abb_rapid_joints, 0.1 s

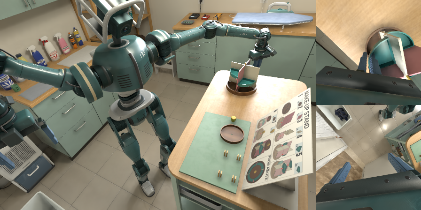R joints 13 134 -8 98 133 -92 1, 321 -467 1273, 0 0 -100, 0 100 0, 110. L joints 98 83 -112 49 -80 80 -62, 339 721 993, 0 1 -100, -45 -89 0, 10. Torso joints 474. Base. Camera 822 -325 1667, -65 39 -65, 61 78 -14
T_ROB_R: MoveAbsJ [13.1,133.5,-7.9,98.4,133.0,-91.6,0.7], vmax, fine, tool0;
T_ROB_R: g_MoveTo 110.0;
T_ROB_L: MoveAbsJ [97.5,82.8,-111.6,48.9,-80.3,80.0,-61.6], vmax, fine, tool0;
T_ROB_L: g_MoveTo 10.2;
Set_torso [473.7];
Set_base [0.0,0.0,0.0];

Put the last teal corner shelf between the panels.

T_ROB_L: MoveAbsJ [97.5,82.8,-111.6,49.1,-80.5,80.0,-61.5], vmax, fine, tool0;
T_ROB_L: g_MoveTo 12.7;
